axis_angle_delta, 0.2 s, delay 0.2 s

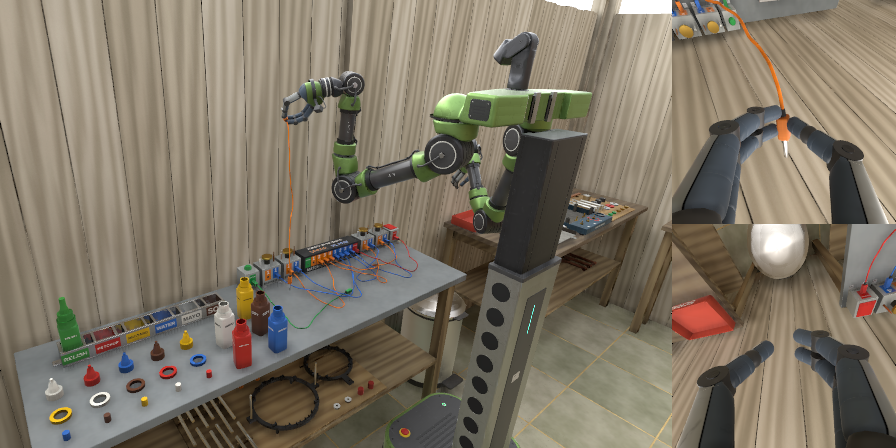R 484 -458 330, 42 -11 -90, 19 98 -3, 22, tips 0 -20 145, 12 19 147, -12 19 147. L 546 491 687, 57 45 -69, 0 84 54, 6, tips 0 11 144, 12 -11 147, -12 -12 147. Base. Camera -675 1283 902, 71 -60 -38, -63 -78 5

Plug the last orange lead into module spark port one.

right position: 0.0 0.0 0.0; gripper: 2.2; thumb: 0.0 0.0 0.0; index: 0.0 0.0 0.0; middle: 0.0 0.0 0.0
left position: -0.9 0.2 -6.0; rotation: -0.01 0.81 0.58 5.3; gripper: 0.0; thumb: 0.0 -1.5 -0.7; index: 0.0 1.6 -0.7; middle: 0.0 1.4 -0.6
base: 0.0 0.0 0.0
